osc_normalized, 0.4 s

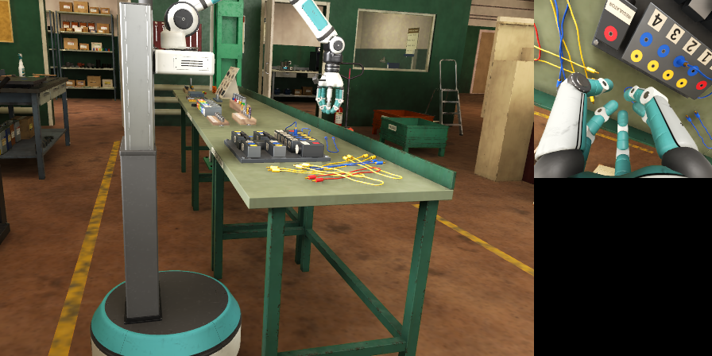R 653 5 1049, -1 -1 -100, 43 90 -1, 41, tips 0 -37 146, 15 -5 147, 14 19 147, -15 20 146, -15 -5 147. Base. Camera -79 -1717 1259, 26 93 -26, 97 -26 4

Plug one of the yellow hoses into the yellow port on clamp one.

[0.066, -0.180, 0.000, -0.021, 0.008, -0.828, 0.48, 0.000, 0.000, 0.000, 0.000, 0.000, 0.000, 0.000, 0.000, 0.000, 0.000, 0.000, 0.000, 0.000, 0.000, 0.000, 0.000, 0.000, 0.000]
